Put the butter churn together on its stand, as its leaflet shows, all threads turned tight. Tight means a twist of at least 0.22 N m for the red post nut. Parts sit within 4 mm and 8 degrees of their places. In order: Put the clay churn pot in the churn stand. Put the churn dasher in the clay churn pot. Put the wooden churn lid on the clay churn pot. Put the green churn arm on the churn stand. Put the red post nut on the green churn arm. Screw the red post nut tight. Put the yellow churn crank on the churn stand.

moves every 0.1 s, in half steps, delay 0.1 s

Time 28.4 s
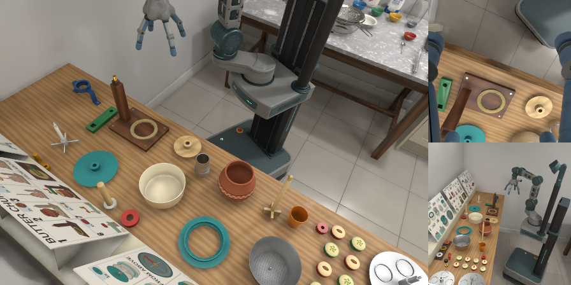C552 R456647490500600500556500417160t500407658i593500658m500593658r407500658e521592521

hold
R500494500
R500480500e500482500
R500468500e500464500
R500462500e500456500
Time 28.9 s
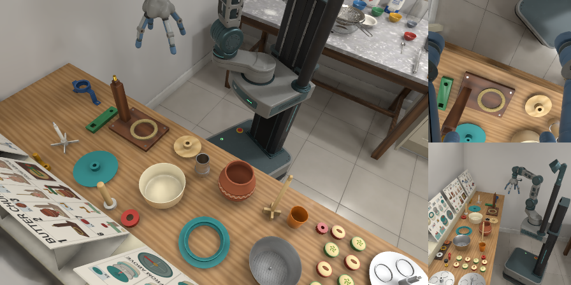C552 R456643490500600500556500417160t500407658i593500658m500593658r407500658e521588521

R500470500e500466500
R500484500
hold
R500500500
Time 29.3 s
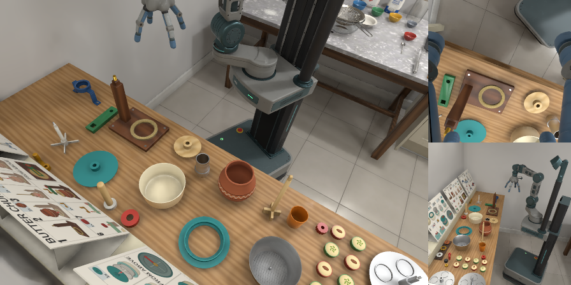C552 R456639490500600500556500417160t500407658i593500658m500593658r407500658e521584521

hold
hold
R509502486
R519506469
R536514444
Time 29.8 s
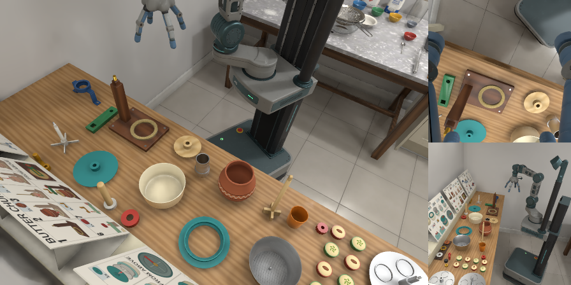C552 R457640489500600500556500417160t500407658i593500658m500593658r407500658e522584520

R550520424500502500500
R561522405
R567524395
R570526392500502500500
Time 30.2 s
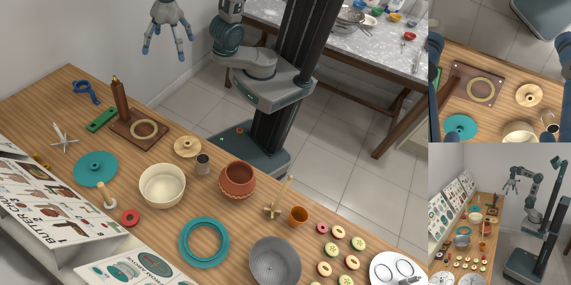C552 R469644471500600500555500417160t500407658i593500658m500593658r407500658e524584517

R570526392
R571526390498502499500
R569526389
R568528391498502499500
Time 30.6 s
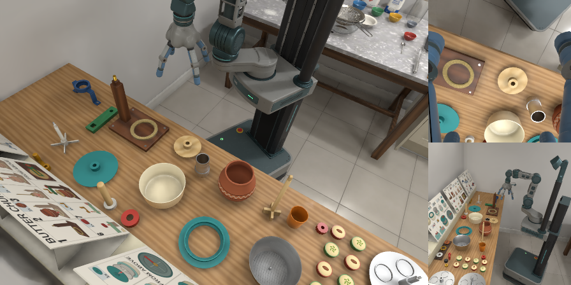C552 R484650448499600500553501415160t500407658i593500658m500593658r407500658e523584507

R570528392498502499500
R570526392498502499500
R568526391498502499500
R569528389498504499500
